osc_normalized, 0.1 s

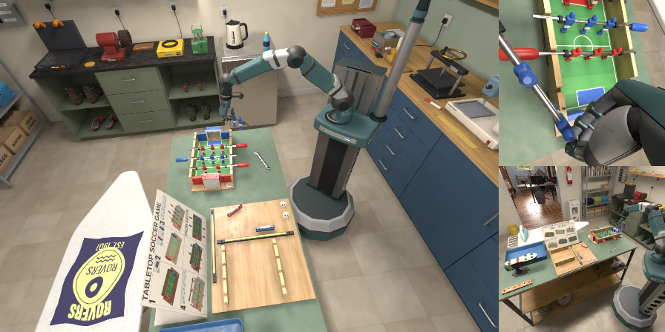R 374 -505 167, -53 -1 -85, 84 -19 -51, 5, tips 15 36 123, 21 53 125, 5 58 124. Base. Camera 1218 362 1053, -50 -45 -74, -63 78 -4

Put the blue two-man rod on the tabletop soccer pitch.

[0.084, -0.044, -0.019, -0.027, 0.006, 0.140, 1.00, 0.000, 0.000, 0.000, 0.000, 0.000, 0.000, 0.000, 0.000, 0.000, 0.000, 0.000, 0.000]
